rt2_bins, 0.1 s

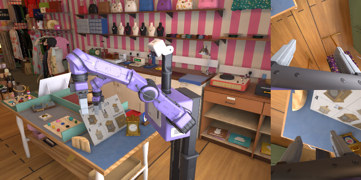R 440 -291 296, 1 0 -100, -45 -89 0, 68. L 568 205 567, 0 0 -100, 0 100 0, 94. Base. Camera 611 1033 934, -31 -89 -35, -94 33 -2

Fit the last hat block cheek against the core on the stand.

0 133 128 125 128 128 124 71 128 128 128 128 128 128 0 128 128 128
